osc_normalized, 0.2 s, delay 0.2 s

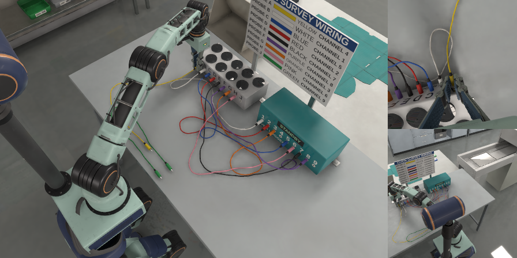R 642 282 53, -1 0 -100, 0 100 0, 10. Base. Camera -9 -526 1134, 33 43 -84, 78 -63 -2

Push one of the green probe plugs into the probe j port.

[0.000, 0.000, 0.000, 0.000, 0.000, 0.000, 0.70, 0.000, 0.000, 0.000]
